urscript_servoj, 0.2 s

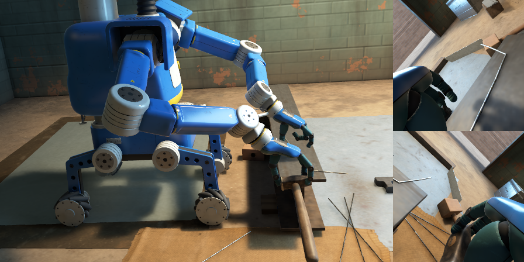R joints -2 77 -24 120 26 -45 59, 492 -375 241, 14 -1 -99, 99 -6 14, 56, tips 13 12 124, 25 77 125, -1 89 126. L joints 66 22 -85 96 19 -69 85, 542 -104 228, 16 -1 -99, -94 31 -15, 40, tips 15 -9 116, 15 -85 117, 6 -44 74. Torso joints 20. Base. Camera 379 -1467 784, -12 94 -33, 99 10 -8
servoj([-0.0275, 1.3408, -0.4168, 2.0914, 0.4490, -0.7830, 1.0378]) # right
rq_move(106) # right
set_thumb([0.013, 0.012, 0.124]) # right
set_index([0.025, 0.077, 0.125]) # right
set_middle([-0.001, 0.089, 0.126]) # right
servoj([1.1438, 0.3835, -1.4851, 1.6731, 0.3250, -1.2066, 1.4767]) # left
rq_move(150) # left
set_thumb([0.015, -0.009, 0.116]) # left
set_index([0.015, -0.085, 0.117]) # left
set_middle([0.006, -0.044, 0.074]) # left
set_torso([0.020])
set_base([0.000, 0.000, 0.0000])

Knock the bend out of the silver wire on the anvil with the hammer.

servoj([-0.0273, 1.3426, -0.4148, 2.0972, 0.4443, -0.7911, 1.0389]) # right
rq_move(145) # right
set_thumb([0.018, 0.049, 0.116]) # right
set_index([0.020, 0.059, 0.121]) # right
set_middle([0.004, 0.073, 0.123]) # right
servoj([1.1434, 0.3838, -1.4851, 1.6738, 0.3239, -1.2071, 1.4776]) # left
rq_move(38) # left
set_thumb([0.016, 0.019, 0.117]) # left
set_index([0.018, -0.112, 0.114]) # left
set_middle([0.004, -0.073, 0.106]) # left
